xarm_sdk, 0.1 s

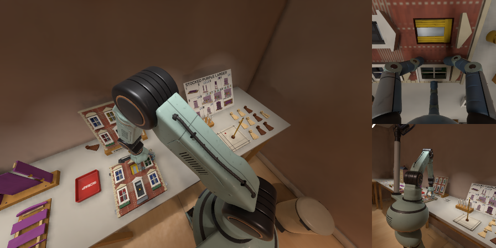R 405 245 33, -1 0 -100, 86 -52 0, 56, tips 0 -32 147, 28 15 146, -38 22 146. Base. Camera 35 173 745, 55 -31 -78, -49 -87 0
arm.set_servo_cartesian([404.8, 245.0, 32.7, -179.7, 0.3, 59.0])
arm.set_gripper_position(332)
arm.move_thumb(0.0, -31.7, 146.7)
arm.move_index(27.5, 15.1, 146.1)
arm.move_middle(-38.3, 22.1, 146.5)
base.move(0.0, 0.0, 0.0)

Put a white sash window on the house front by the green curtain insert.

arm.set_servo_cartesian([404.9, 245.0, 32.2, -179.7, 0.2, 59.0])
arm.set_gripper_position(340)
arm.move_thumb(0.0, -33.4, 146.6)
arm.move_index(29.0, 17.9, 147.7)
arm.move_middle(-36.1, 21.0, 146.5)
base.move(0.2, 0.0, 0.0)
